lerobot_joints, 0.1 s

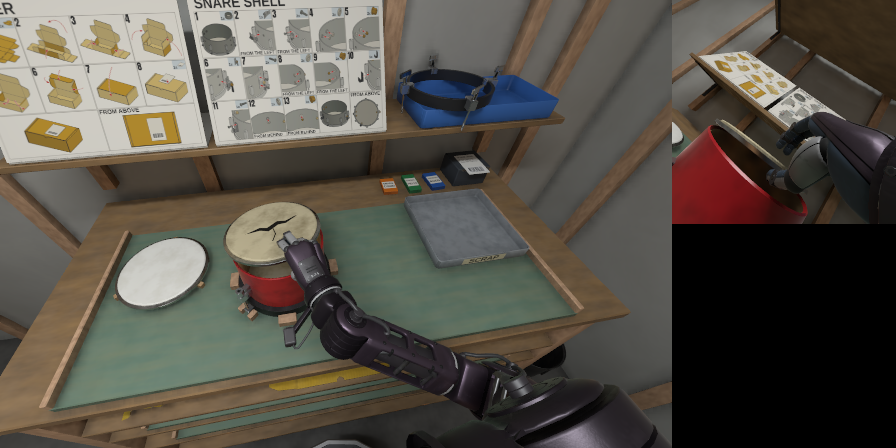R joints 6 31 -40 131 -42 -50 61, 475 -70 188, 80 11 -59, 58 8 81, 28, tips 12 19 104, 20 60 105, 5 59 105, -8 34 56, -18 33 50. Torso joints 750. Base. Head -22 46. Camera 125 -32 623, 65 -26 -72, -37 -93 0
{"j1.pos": 6.3, "j2.pos": 30.9, "j3.pos": -40.1, "j4.pos": 131.0, "j5.pos": -41.5, "j6.pos": -50.0, "j7.pos": 61.2, "grip.pos": 35, "thumb_x.pos": 12.3, "thumb_y.pos": 18.8, "thumb_z.pos": 104.3, "index_x.pos": 19.7, "index_y.pos": 59.8, "index_z.pos": 105.4, "middle_x.pos": 5.3, "middle_y.pos": 59.3, "middle_z.pos": 105.0, "ring_x.pos": -8.4, "ring_y.pos": 34.0, "ring_z.pos": 55.5, "little_x.pos": -18.2, "little_y.pos": 33.1, "little_z.pos": 49.7, "t1.pos": 750.5, "forward.pos": 0.0, "left.pos": 0.0, "turn_left.pos": 0.0, "pan.pos": -22.0, "tilt.pos": 45.9}

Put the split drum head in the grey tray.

{"j1.pos": 6.3, "j2.pos": 30.2, "j3.pos": -39.8, "j4.pos": 128.7, "j5.pos": -42.4, "j6.pos": -48.3, "j7.pos": 62.2, "grip.pos": 35, "thumb_x.pos": 12.4, "thumb_y.pos": 18.9, "thumb_z.pos": 104.3, "index_x.pos": 19.8, "index_y.pos": 60.0, "index_z.pos": 105.4, "middle_x.pos": 5.3, "middle_y.pos": 59.5, "middle_z.pos": 105.0, "ring_x.pos": -8.4, "ring_y.pos": 33.6, "ring_z.pos": 55.3, "little_x.pos": -18.0, "little_y.pos": 32.8, "little_z.pos": 50.1, "t1.pos": 750.5, "forward.pos": -0.1, "left.pos": 0.0, "turn_left.pos": 0.0, "pan.pos": -21.9, "tilt.pos": 45.9}
